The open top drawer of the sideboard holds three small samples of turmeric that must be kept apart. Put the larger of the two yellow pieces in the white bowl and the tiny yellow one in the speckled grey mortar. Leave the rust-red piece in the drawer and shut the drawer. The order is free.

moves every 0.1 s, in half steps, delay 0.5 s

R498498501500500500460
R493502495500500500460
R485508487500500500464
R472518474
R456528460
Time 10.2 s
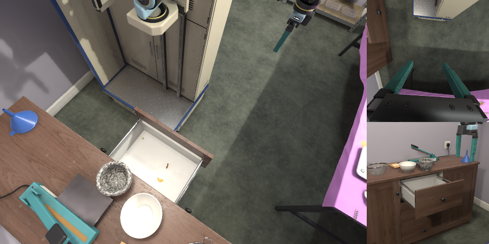C566 R602638396500600500556500583080e523541426

R444538448
R436544438
R431546435
R430546433
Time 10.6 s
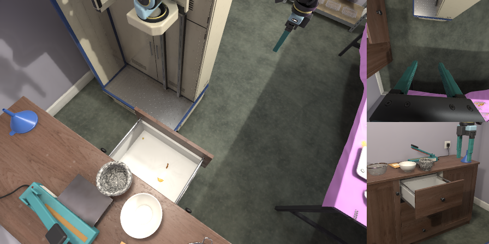C566 R600640394500600500556500583052e522541425

R430548433500498500500
R430548433500496500500
R430548436500496500500
R430550436500496500500
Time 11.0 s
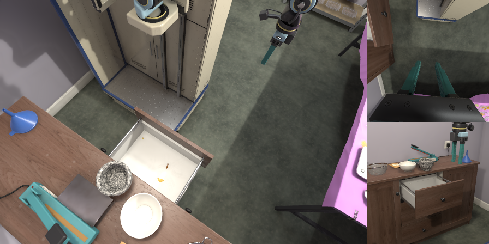C566 R586650381500600500556500583039e518541419

R430550433500496500500
R430550433500494500500
R431550435497494500500
R430550436497494500500
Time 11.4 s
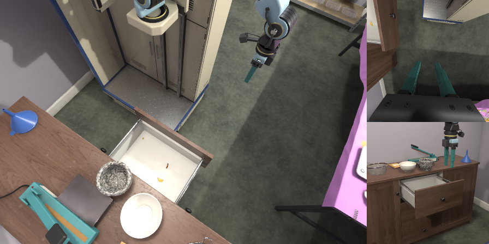C566 R571660366500600500554500584039e514542411

R430550436500494500500
R431552435500494500500
R432552436500494500500
R431552435500494500500
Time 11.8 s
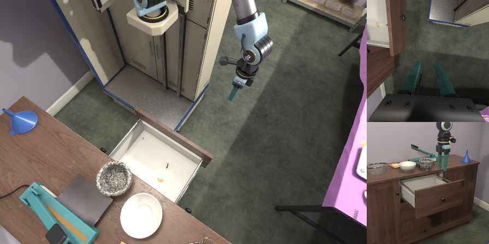C566 R558670354500600500551499586039e512545403

R431552437500494500500
R431552437498494501500
R432554436497494500500
R434556438
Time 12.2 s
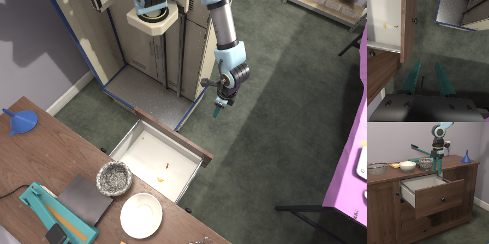C566 R543682340500600500547500588039e507551392

R432556439500496500500
R433556441500494500500
R433560441
R434562442498496501500
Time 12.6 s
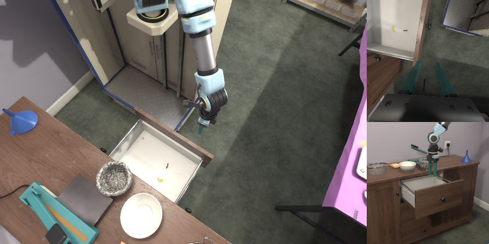C566 R527695324500600500542500591039e499563377

R437566445498496501500
R441570450
R444578455499498498500
R449584461
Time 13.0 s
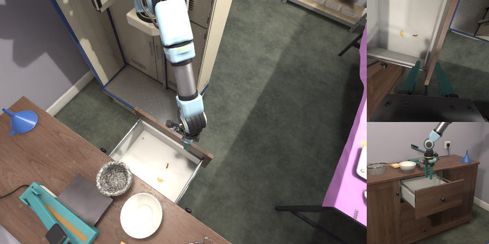C566 R514706313500600501540499592039e493572368

R450588465
R454586467498500501500
R458580469
R465570474
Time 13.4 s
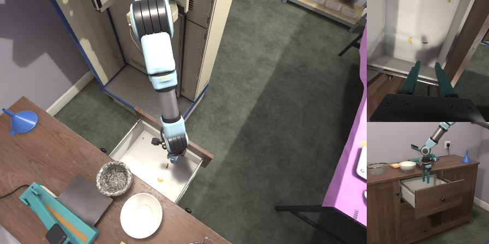C566 R499724300500600501537499593039e483592357

R471552479
R482536486
R488522491
R492512496
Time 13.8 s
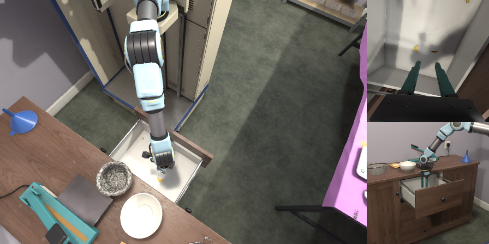C566 R490740293500600501537499593039e478607352

R496504498
hold
R500498500
hold
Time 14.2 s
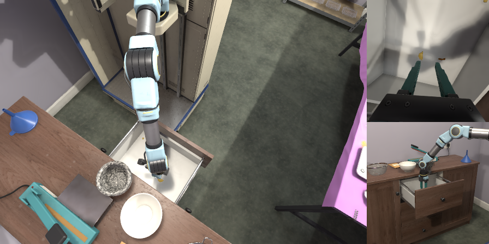C566 R485752289500600501537499593039e475623350

hold
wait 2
R501496502
hold
hold
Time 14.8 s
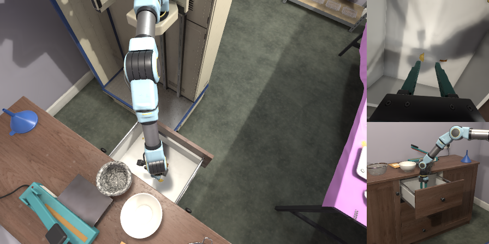C566 R484753289500600500537500593039e475623350

R498498501500500500493
R498504494
R496514488
R495530481
R496540478
R498538484
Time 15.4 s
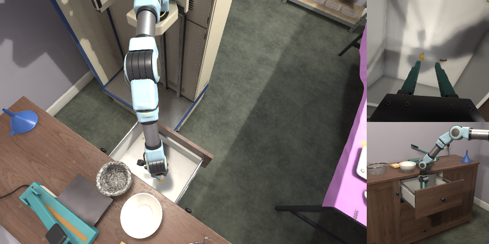C566 R484752289500600500537500593035e475623350

R497528490
R498516494497500500500
R500510497
hold
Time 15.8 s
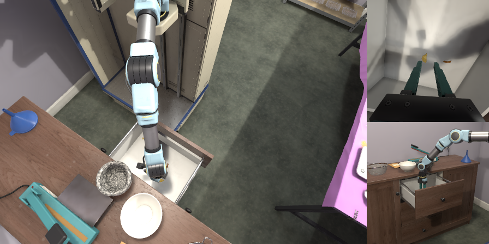C566 R483757286500600501537499593032e475629350

hold
hold
R498500501500500500495
R496502501
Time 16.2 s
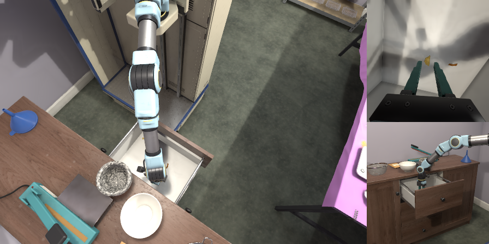C566 R483763283500600500537500593032e475640351

R494504502
R494506502
R493506501
R494506499
R497506500
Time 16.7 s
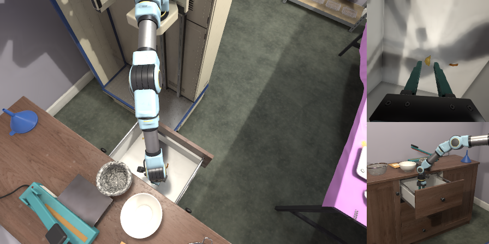C566 R483763283500600500537500593027e475641352

R501506502
R503508500
R504508499
R504508499
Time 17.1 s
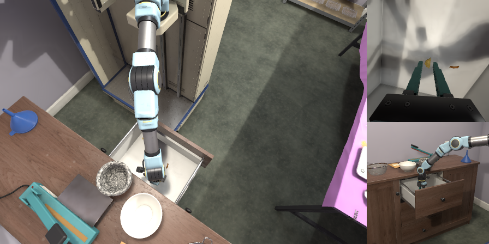C566 R482765283500600500537500593027e474643352

R504508499
R503508500
R504508499
R504508499
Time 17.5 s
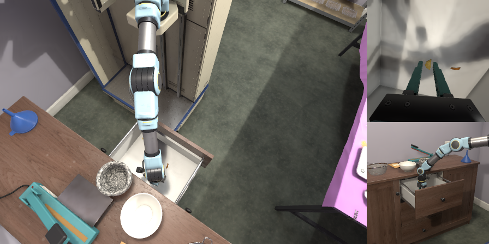C566 R482767283500600500537500593027e475646352

R506508501
R500498500
R500498503
hold
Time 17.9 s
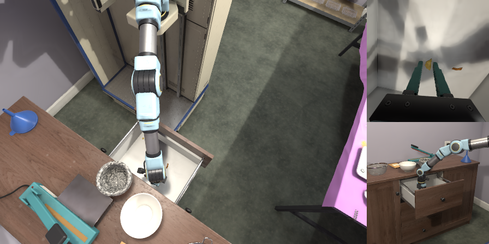C566 R483769283500600500537500593027e475649353

hold
hold
R500498500
R500498500500500500497
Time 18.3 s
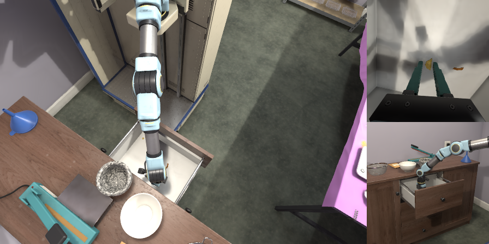C566 R483770283500600500537500593027e476650353

hold
hold
R500500503500498500497
hold
R500500503500500500497
